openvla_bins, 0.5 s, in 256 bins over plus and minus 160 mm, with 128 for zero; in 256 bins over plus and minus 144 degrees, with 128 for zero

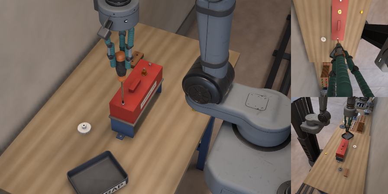R -67 -101 1095, -1 67 74, 93 -27 26, 31. Base. Camera 1059, 0 -67 -74

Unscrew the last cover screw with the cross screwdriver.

129 130 127 127 166 170 39 128 128 128
